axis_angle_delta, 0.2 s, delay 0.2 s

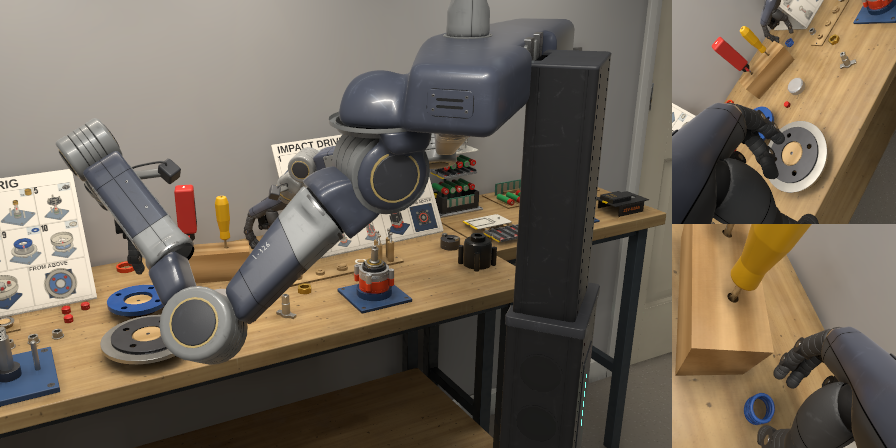R 624 -379 53, -1 -1 -100, 100 0 -1, 45, tips 15 17 125, 24 77 125, 6 76 125, -10 40 66, -21 39 60. L 493 198 274, 0 0 -100, -31 95 0, 56, tips 19 -5 122, 18 -94 125, 5 -57 111, -10 -40 66, -22 -39 60. Base. Camera -267 1068 743, 41 -84 -36, -90 -43 -2

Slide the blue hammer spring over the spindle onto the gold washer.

right position: 0.0 0.0 0.0; gripper: 4.4; thumb: 0.0 0.0 0.0; index: 0.0 0.0 0.1; middle: 0.0 0.0 0.0; ring: 0.0 0.0 0.0; little: 0.0 0.0 -0.1
left position: 0.0 0.0 0.0; gripper: 9.6; thumb: -0.3 1.6 0.1; index: 0.5 -1.1 -0.1; middle: 0.1 -4.8 1.4; ring: 0.0 0.0 -0.1; little: 0.1 0.0 -0.1
base: 0.0 0.0 0.0
